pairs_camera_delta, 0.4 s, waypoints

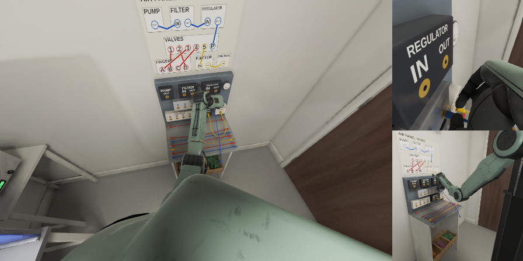R 114 -183 941, -11 10 99, 97 -18 13, 4, tips 22 39 128, 24 71 132, 8 54 76, -14 52 68. Base. Head -65 52. Camera 1625, 0 -62 -79

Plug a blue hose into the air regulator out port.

position x=+2 y=+1 z=-8 rotation rx=-0.3 ry=+0.1 rz=+0.0 grip=+3 thumb thumb_x=+1 thumb_y=-1 thumb_z=+0 index index_x=-1 index_y=+5 index_z=-1 middle middle_x=+0 middle_y=-1 middle_z=+12 ring ring_x=+0 ring_y=-3 ring_z=+10 | base forward=+0 left=+0 turn_left=+0.0 | head pan=+0.1 tilt=+0.0
